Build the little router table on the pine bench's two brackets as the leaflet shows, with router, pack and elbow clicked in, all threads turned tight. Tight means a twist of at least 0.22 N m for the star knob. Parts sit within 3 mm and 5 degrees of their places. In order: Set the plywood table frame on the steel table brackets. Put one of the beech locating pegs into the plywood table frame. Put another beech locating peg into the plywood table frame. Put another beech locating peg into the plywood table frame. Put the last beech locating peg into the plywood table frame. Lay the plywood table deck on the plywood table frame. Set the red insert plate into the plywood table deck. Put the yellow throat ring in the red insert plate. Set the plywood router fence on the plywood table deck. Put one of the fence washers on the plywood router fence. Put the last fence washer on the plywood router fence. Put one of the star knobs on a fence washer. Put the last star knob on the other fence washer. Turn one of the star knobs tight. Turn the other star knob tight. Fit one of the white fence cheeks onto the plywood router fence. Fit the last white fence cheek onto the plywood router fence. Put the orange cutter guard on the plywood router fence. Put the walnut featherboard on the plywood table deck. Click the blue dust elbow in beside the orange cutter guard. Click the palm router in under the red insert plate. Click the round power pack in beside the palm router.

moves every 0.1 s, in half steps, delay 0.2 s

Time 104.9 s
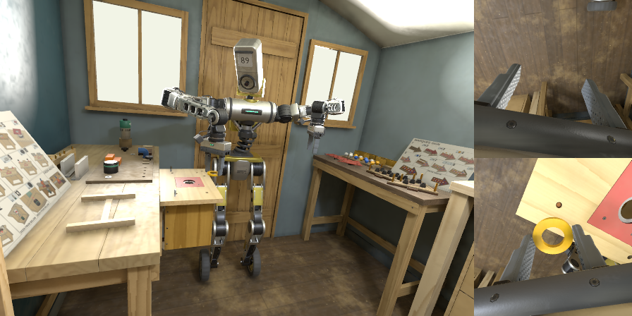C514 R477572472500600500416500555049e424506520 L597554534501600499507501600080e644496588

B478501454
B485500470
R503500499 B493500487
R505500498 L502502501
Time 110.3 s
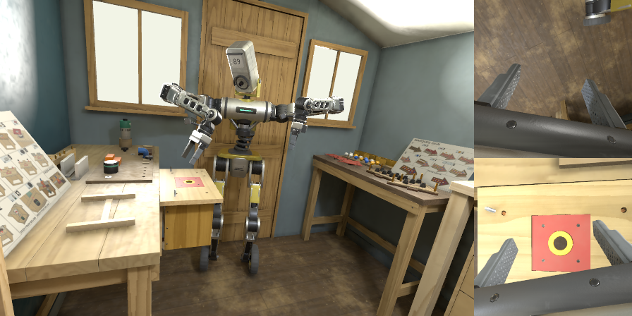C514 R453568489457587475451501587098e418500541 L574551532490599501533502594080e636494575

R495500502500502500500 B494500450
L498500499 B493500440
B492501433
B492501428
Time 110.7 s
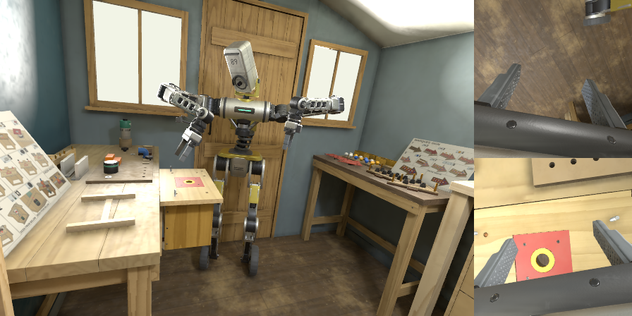C514 R437568499454587481463501593098e408500558 L563552527490599503545502589080e629494560

B492501425
B492500425
L498500499 B492500427
B492501432
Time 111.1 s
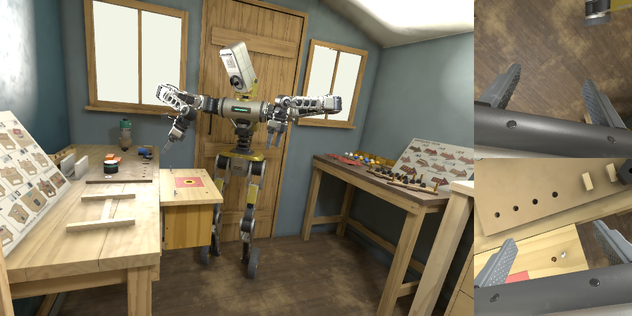C514 R414568523451587491484501599098e399500587 L543552522491599505564502577080e614494539

B493501440
B494500449
L502500501 B496500460
B497500473
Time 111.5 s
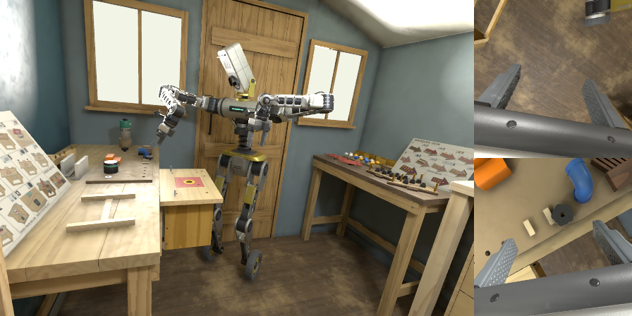C514 R398568547450587501503501600098e396500612 L524552522492599506578502563080e599494525

R501498498 L503500499 B499500487
R503498497 L503500499 B504500501
B514500515
B528501529
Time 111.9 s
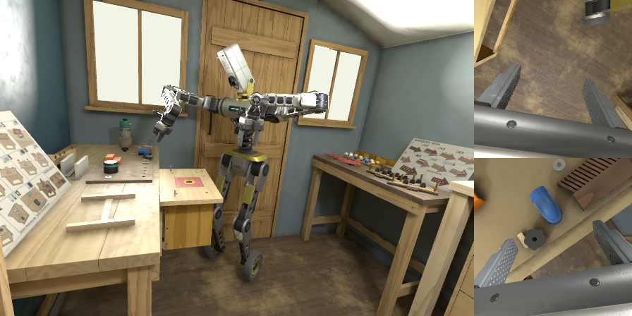C514 R394567557450587505510501599098e395500618 L518551522493599507582502558080e594494522

R499504496 L499502496 B541502542
R500504494 L501502496 B551502552
R501502496502498501500 B558503559
R501500498 L500500500500498500500 B562503563
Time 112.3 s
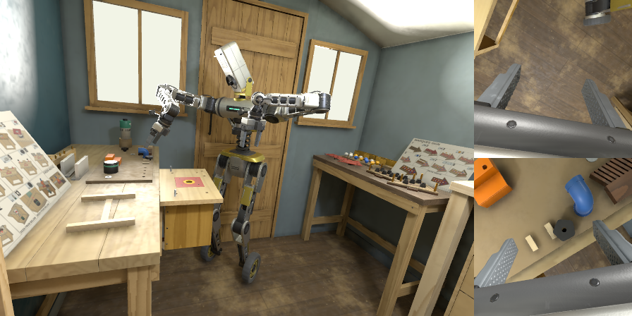C514 R395568533450587500500501600098e389500589 L522551511492599506576502565080e598494518

B562504563
B557503560
L502500501 B550503553
B540502542
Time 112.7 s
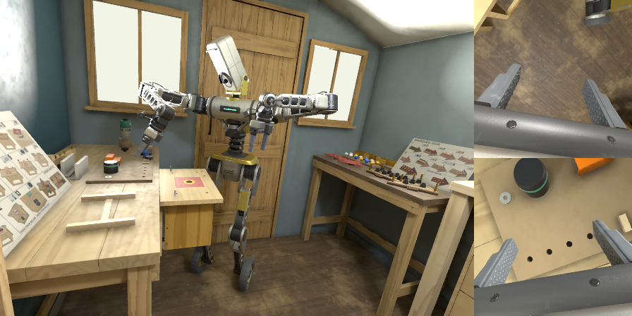C514 R401568488451586491481500598098e386500542 L530551491491599504561502579080e604495512

B528501529
R499498504 B514500515
R496498505 L497498503500502500500
hold
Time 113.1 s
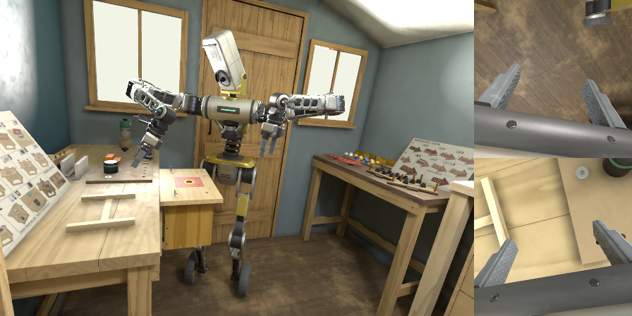C514 R410568462452586485470500595098e387500519 L538552479490599504552502585080e608495509

R499498502
hold
hold
hold
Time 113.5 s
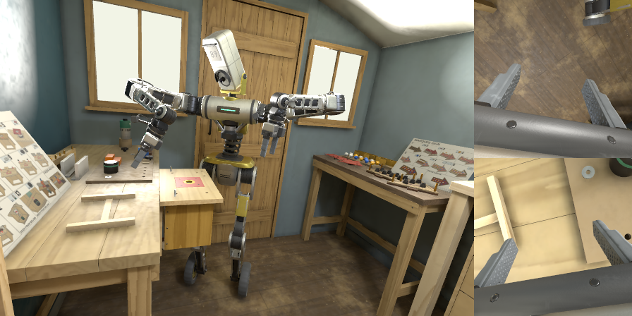C514 R410567462452586485470500595098e387500520 L537551480490599504553502585080e607494509

R472506503
R441510505
R417510514502500501500
R405506518
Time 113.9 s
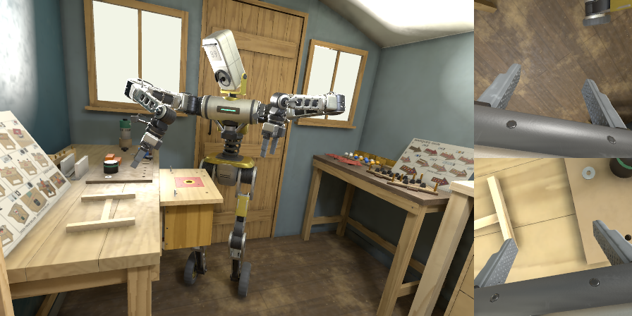C514 R406568462452586485470500595098e384501523 L537552479490599504553502585080e607494509

R400502521e458500560
R397500524
R397498524
R398498526502502501500
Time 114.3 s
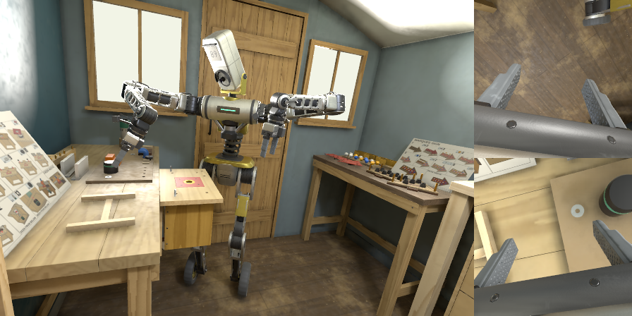C514 R385569466452586485470499595098e375502536 L537551479490599504553502585080e607494509

R399498524
R399496524e479506554
R398496526e484504547
R398496526
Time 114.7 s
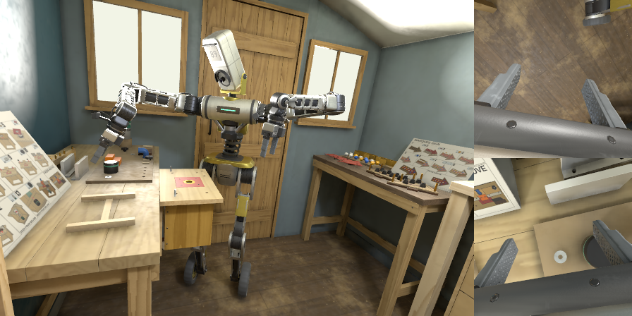C514 R363569472452587486470498595098e369505548 L537551479490599504553502585080e607494509

R398496526
R398496526
R400496527501502498500
R400496527
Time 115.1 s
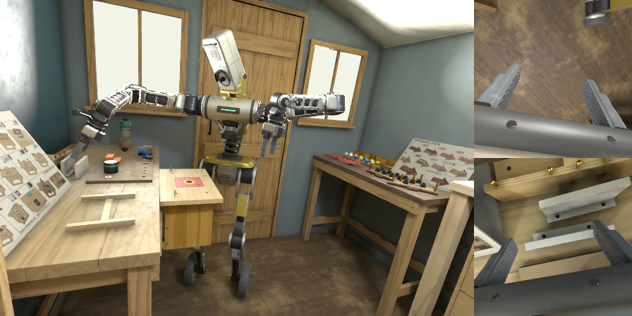C514 R341568478452587486470498595098e366507557 L537551479490599504553502585080e607494509

R403496524
R411498525497500501500e499500504
R430500520
R449502512497502501500
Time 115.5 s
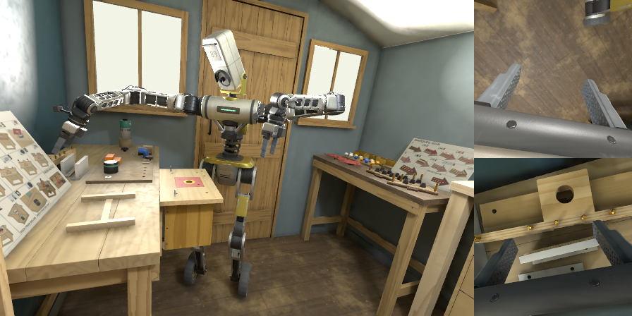C514 R319567483453587487471499596098e366508559 L537551480490599504553502585080e607494509

R473502504
hold
hold
hold
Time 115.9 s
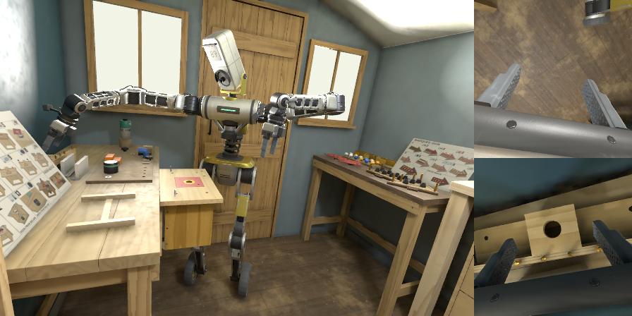C514 R310568486452587486472500596098e366508558 L537551479490599504553502585080e607494509

hold
hold
R501500503
hold
hold
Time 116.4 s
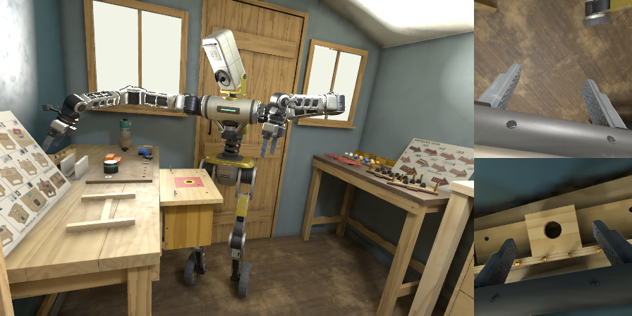C514 R310568486452587486472500596098e366508558 L537551479490599504553502585080e607494509

hold
R496524494500502500500 L473506486501502504500
R491548490 L446512471503504510500
R486558491500502500500 L423516459507504511500
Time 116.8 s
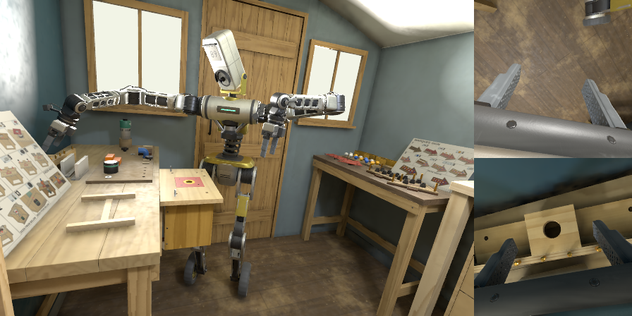C514 R310569486452587486472500596098e366509558 L535552479489599504553503585080e606494507

R487552495 L412518455506504513500
R489546496 L406520453506506515500e433494441
R491540497 L407520451505506516500
R494526498 L405520450505506516500
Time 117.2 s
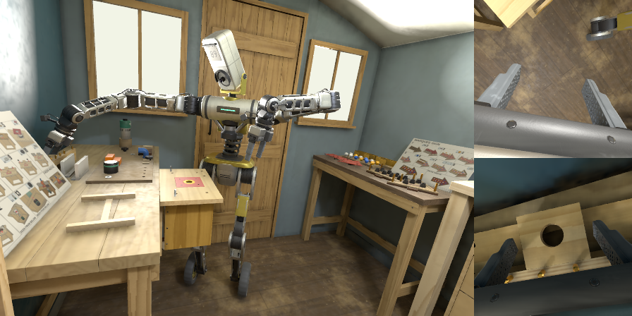C514 R307581484452587487473500596098e367512552 L517556469480598509556504583080e593492494

R498508499499500502460 L405520450505506516500
R500500500500500500460 L405518450505506516500e421526454
R500500500500500500460 L407518451505506516500e419528459
R500500500500500500490 L409518452506504515500e419532466
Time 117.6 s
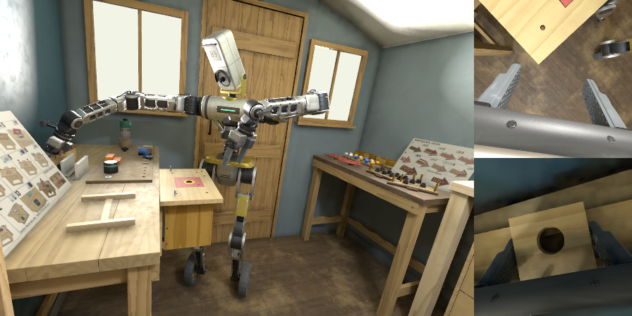C514 R307584484452587487473500596080e368514551 L497560459470594515559506580080e576497484

R500500500500500500490 L414518454506504515500e422536473
R500500500500500500490 L430514463504504512500e432532481
R500496500 L448510472501504509500e449524489
R500482500 L472504484500502506500e472512495
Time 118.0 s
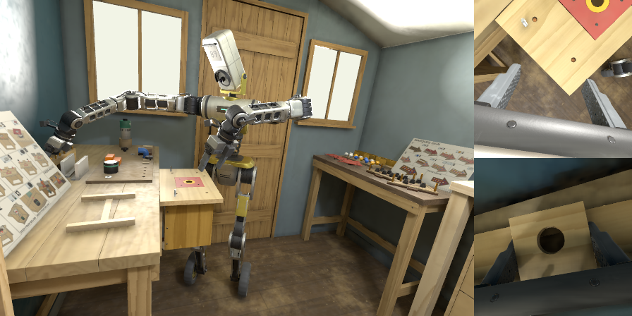C514 R307584484451586487473500596080e368514551 L478564450462590520561509579080e559504478

R497466503 L491502495
R490452516
R483444530499500502500e492480535
R486434546e489476556
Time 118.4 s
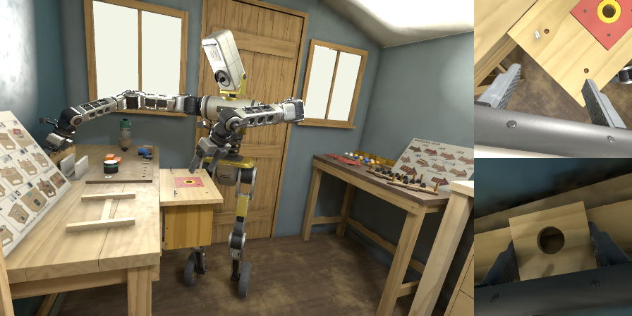C514 R306578485451586487473500596080e367512553 L475564447459589521562510578080e556505477

R500424555499500504500e489486576
R532424553
R563430545499500502500
R584444531501500503500
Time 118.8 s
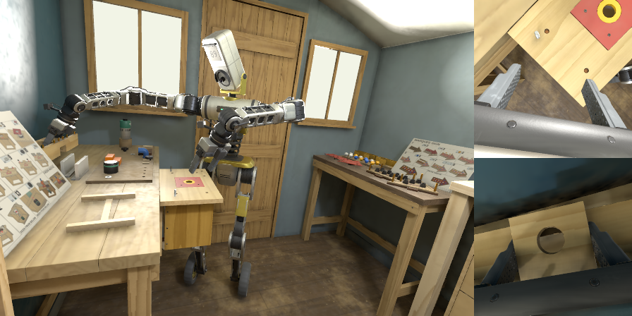C514 R307564496450585486473500596080e365509569 L475564448459589521562510578080e556505477

R597456519
R607468509
R611476504500498500500
R612484500
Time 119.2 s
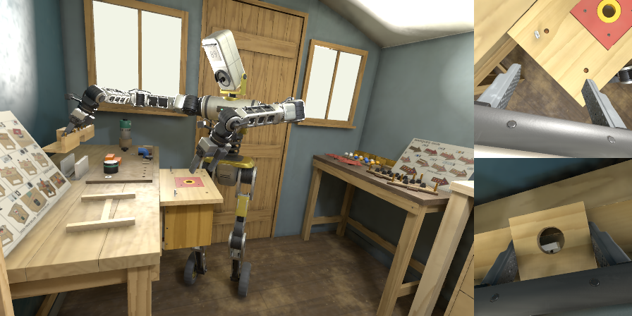C514 R326554501449585487473499596080e365513580 L475564448459589521562510578080e556505477

R611490496501498498500
R612494494
R613496492501498498500
R615500491
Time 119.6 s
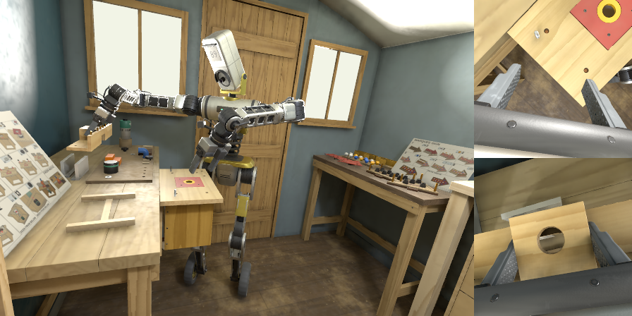C514 R350551501449585486472499596080e365512579 L475564448459589520562510578080e556505477

R614504488503496499500e501468448
R613508486
R613510486501498498500
R613514486
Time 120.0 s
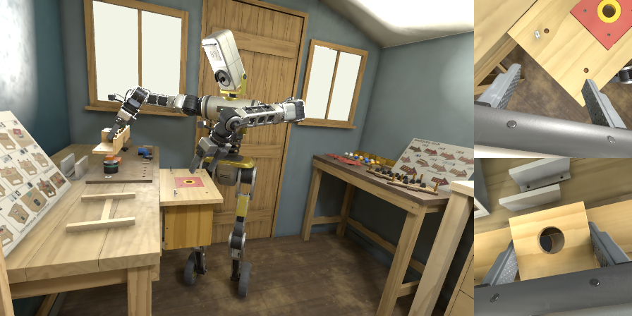C514 R374552498449585486471499596080e365506569 L475564448459589520562510578080e556505477

R611516483501498498500
R612520481e531466397
R610522481501498496500e543470394
R608526480e551480395
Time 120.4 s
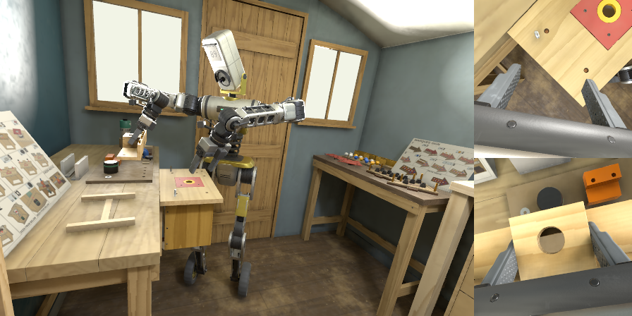C514 R397556495450585485470499595080e370500549 L475564448459589520562510578080e556505477

R608530480e562492392
R606534479501498498500e569502397
R603538478e572512406
R597542476499498497500e577518417
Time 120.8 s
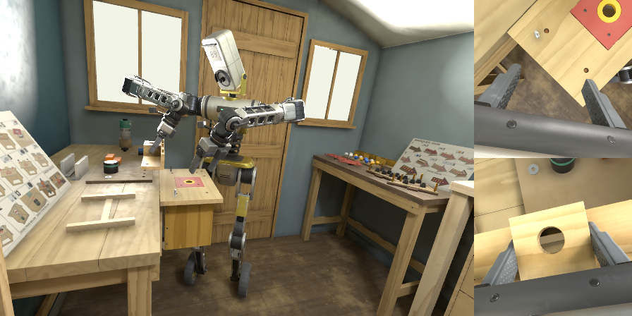C514 R420562490451586485469499595080e382497526 L475564447459589520562510578080e556505477

R588544477e577520429
R572540480
R554532485
R529516491
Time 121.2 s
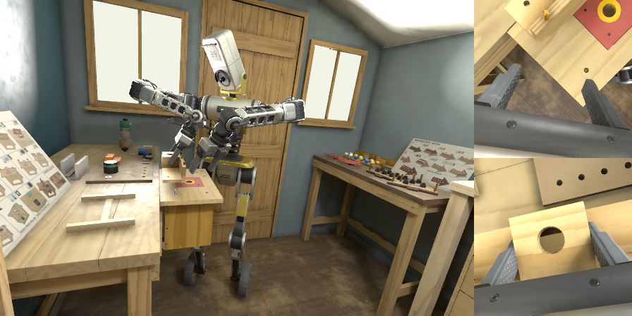C514 R439571485451586485469499595080e398502510 L475564447459589520562510578080e556505477

hold
hold
R499498502501500498500
hold
